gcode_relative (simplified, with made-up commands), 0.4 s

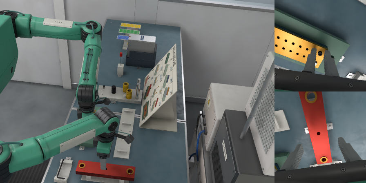R 644 -270 135, 0 -1 -100, 0 -100 1, 78. L 526 -58 65, 1 1 -100, 26 -97 -1, 18. Base. Camera 766 -979 1070, -2 77 -63, 99 9 7

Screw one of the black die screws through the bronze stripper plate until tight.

T2 G91 G1 X0.4 Y-0.3 Z0.4 A0.1 B0.0 C29.0 S0.0
